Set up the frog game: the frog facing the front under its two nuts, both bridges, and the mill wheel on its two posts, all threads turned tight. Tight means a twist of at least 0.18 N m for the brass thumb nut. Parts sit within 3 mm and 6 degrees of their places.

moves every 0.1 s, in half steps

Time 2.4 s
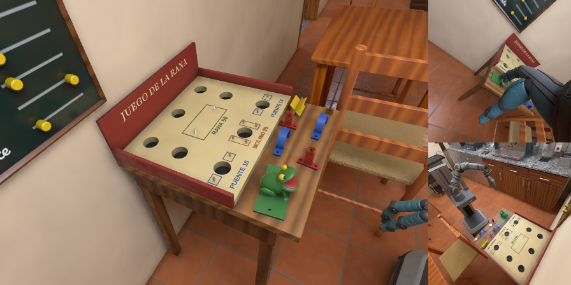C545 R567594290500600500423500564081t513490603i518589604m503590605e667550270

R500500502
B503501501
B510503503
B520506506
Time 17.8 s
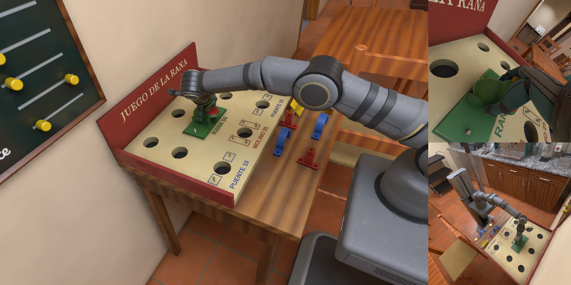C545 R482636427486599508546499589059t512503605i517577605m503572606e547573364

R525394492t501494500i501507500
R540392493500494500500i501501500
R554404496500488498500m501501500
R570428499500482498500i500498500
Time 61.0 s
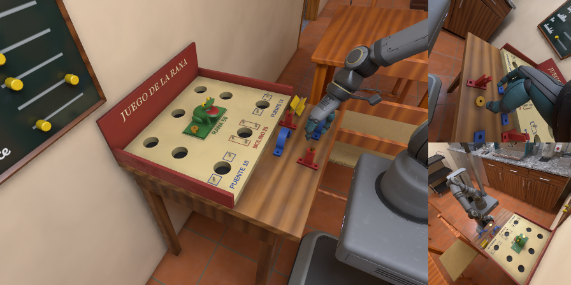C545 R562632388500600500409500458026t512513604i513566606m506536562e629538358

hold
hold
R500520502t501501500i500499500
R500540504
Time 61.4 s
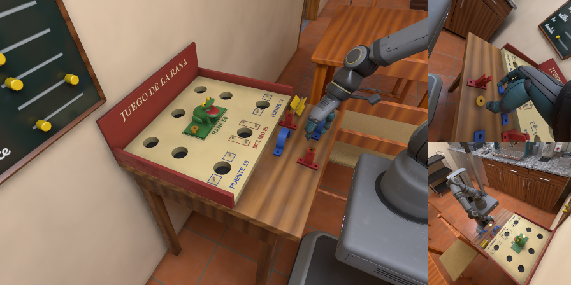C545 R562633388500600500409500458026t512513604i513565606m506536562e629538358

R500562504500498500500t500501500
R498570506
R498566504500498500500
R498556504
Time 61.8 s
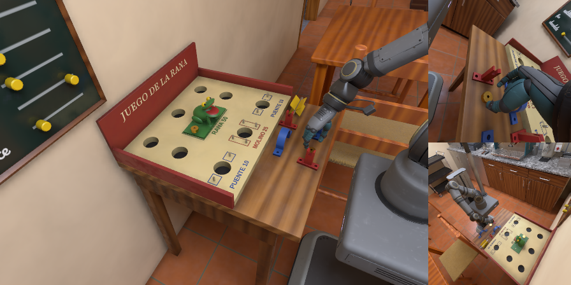C545 R563643389500600500410500457025t513513604i513565606m506536562e629543367

R500544502
R500536500
R500524500
hold
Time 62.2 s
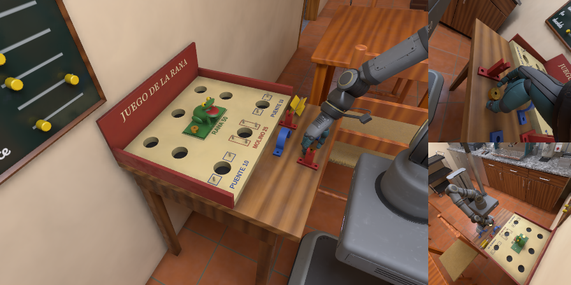C545 R563649389500600500410500457025t513514604i513565606m506536562e630547372

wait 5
R498500502
hold
hold
R498498502
hold
hold
hold
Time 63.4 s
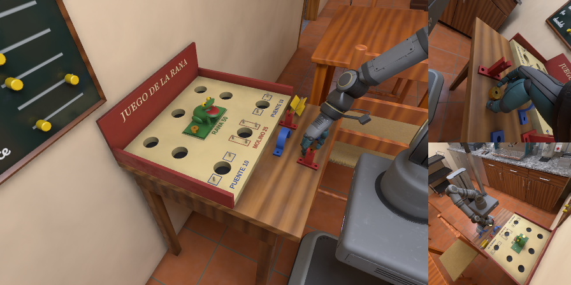C545 R562650389500600500410500457025t513514604i513565606m506536562e630547372

Rt500502500i500497500
Rt500505500i500495500
Ri500494500
Rt500504500i500494500
Rt500504500i500494500
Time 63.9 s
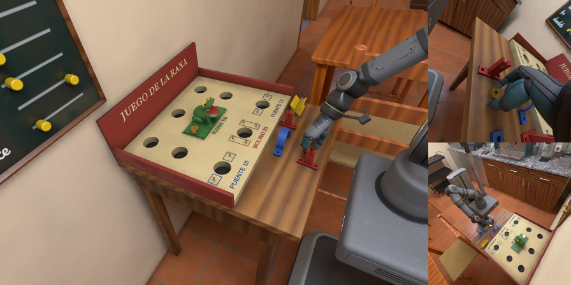C545 R562650389500600500410500457017t513518604i513559606m506536562e630547372

Rt500504500i500494500
Rt500504500i500494500
Rt500499500i500498499
Rt500506499i501493498
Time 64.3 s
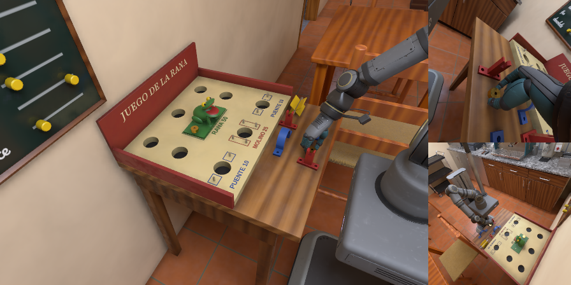C545 R562650389500600500410500457013t513520605i513554606m506536562e630547372

Rt501513497i502488496m500500498
R498496500t501517495i502485494m500500497
R498474500
R494448502t501517495i502484494m500500497
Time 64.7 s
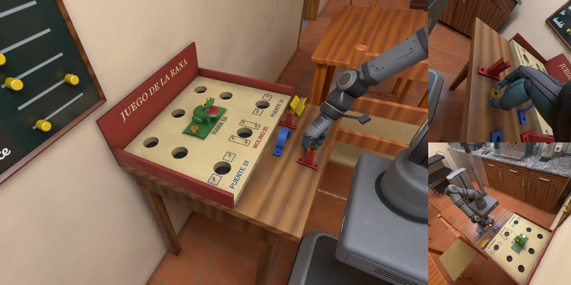C545 R562649389500600500410500457011t513522604i513553605m506537559e630546371

R487422509500504500500
R475410518500506500500m500500497
R458414529500512500500
R441426541500516500500
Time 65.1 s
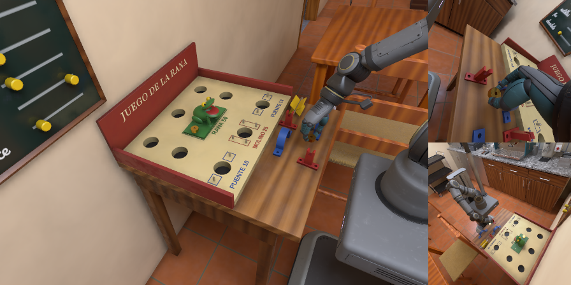C545 R559636391500600500408500460011t513522604i513553605m506537556e627540364

R420446554500522500500i503484495m500500498
R405464565500528500500
R393478576500532502500
R386486581500534502500m500501498
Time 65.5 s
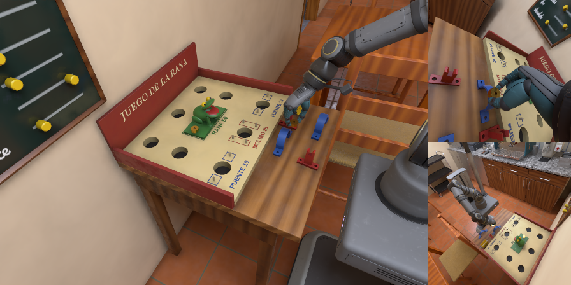C545 R546629401501600500404501472011t513522604i514553605m506537555e620540368

R382490583500534502500
R380492583500534500500
R380492583502534500500
R380492583502534500500
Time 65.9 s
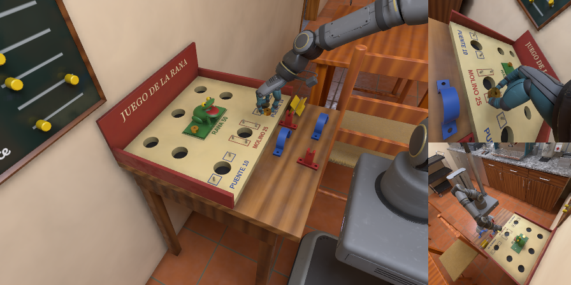C545 R528627414500600499400500490011t512522604i514553605m506538553e607543377

R380492583502536502500
R380494585502536502500
R380494585502536502500
R382496583502534500500
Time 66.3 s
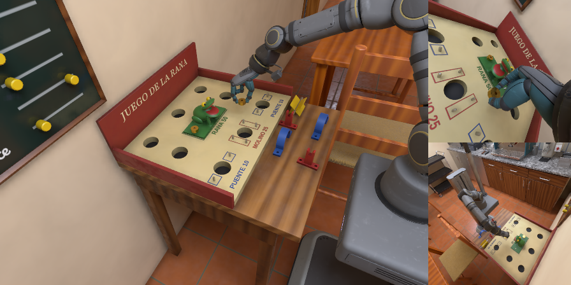C545 R509626427500600499400500509011t512522604i514553605m506538553e592550383

R388502579502534500500
R397512572502530500500
R416534559502524500500
R439552545502518500500t503516495
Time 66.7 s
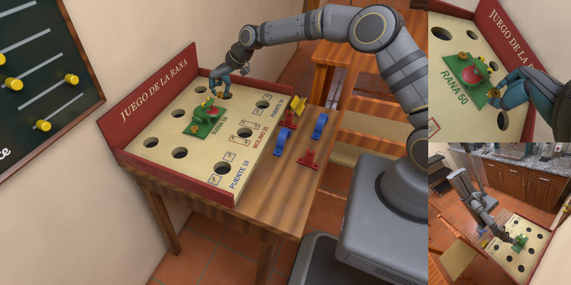C545 R493627439500600499403500525011t512522604i514553605m506538553e576561386

R464562529502512500500
R483560515
R492542507
R498524502
